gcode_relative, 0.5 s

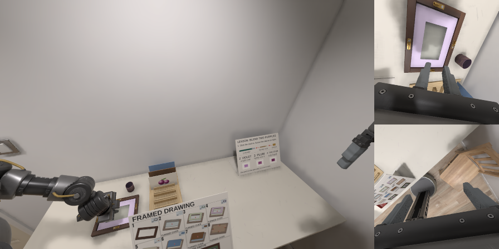R 452 -379 564, 0 0 -100, 0 -100 0, 110. L 352 451 124, 35 16 -92, 82 43 38, 26. Base. Head 14 32. Camera 137 23 821, 82 21 -53, 25 -97 0

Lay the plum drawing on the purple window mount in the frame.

T2 G91 G1 X93.6 Y-55.6 Z38.8 A-4.6 B9.3 C0.2 S26.2
